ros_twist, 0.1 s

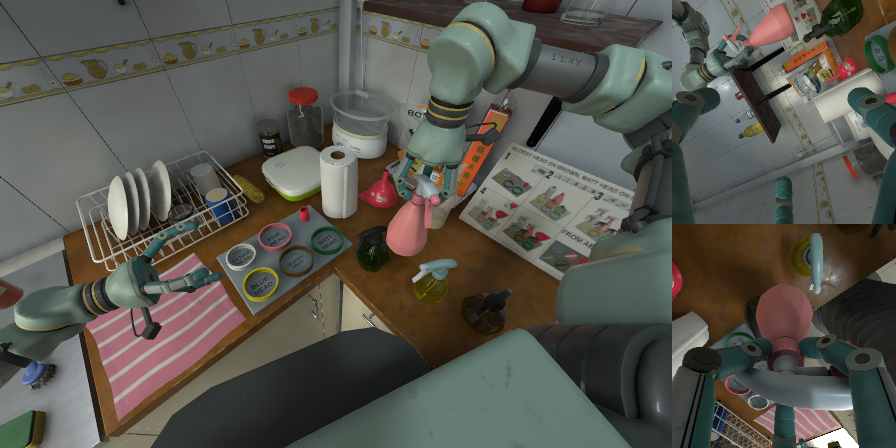R 380 -325 339, 0 0 -100, -69 73 0, 28, tips 0 -21 146, 20 12 146, -19 12 146. L 449 104 256, 9 -100 0, 0 0 -100, 121, tips 0 69 146, 59 -34 146, -59 -34 147. Base. Head -22 49. Camera 98 -30 674, 61 -25 -75, -38 -92 0

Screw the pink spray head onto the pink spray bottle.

right_twist: {linear: {x: -0.029, y: 0.118, z: 0.085}, angular: {x: -0.01, y: -0.01, z: 1.44}}
right_gripper: {position: 0.013}
right_thumb: {thumb_x: 0.000, thumb_y: 0.000, thumb_z: 0.000}
right_index: {index_x: 0.000, index_y: 0.000, index_z: 0.000}
right_middle: {middle_x: 0.000, middle_y: 0.000, middle_z: 0.000}
left_twist: {linear: {x: -0.015, y: -0.062, z: -0.030}, angular: {x: 0.00, y: 0.00, z: 0.00}}
left_gripper: {position: 0.121}
left_thumb: {thumb_x: 0.000, thumb_y: 0.000, thumb_z: 0.000}
left_index: {index_x: 0.000, index_y: 0.000, index_z: 0.000}
left_middle: {middle_x: 0.000, middle_y: 0.000, middle_z: 0.000}
cmd_vel: {linear: {x: 0.000, y: 0.000}, angular: {z: 0.00}}
head: {pan: 0.00, tilt: 0.00}
